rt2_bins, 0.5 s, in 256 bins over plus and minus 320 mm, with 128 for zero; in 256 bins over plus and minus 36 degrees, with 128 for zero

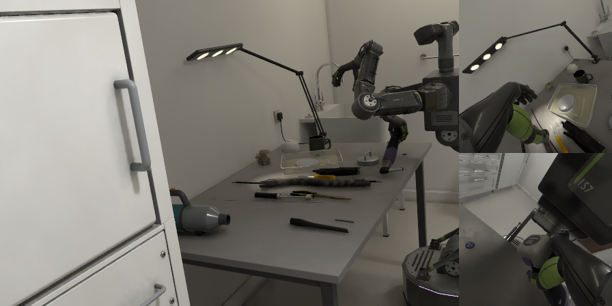R 250 -18 129, 3 -2 -100, -100 -9 -3, 14, tips 16 28 124, 21 60 125, 5 54 123, -11 64 121, -27 68 109. L 421 187 433, 28 -8 -96, -92 25 -29, 70, tips 15 -4 124, 21 -89 125, 4 -90 125, -12 -90 122, -28 -92 108. Base. Camera -306 2299 713, 54 -81 -23, -84 -53 -14

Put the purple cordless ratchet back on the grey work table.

0 128 128 124 128 128 128 255 128 128 128 128 128 128 128 128 128 128 128 128 128 128 128 128 128 128 128 128 128 69 128 128 128 128 128 128 128 128 128 128 128 128 128 128 128 128 128 128
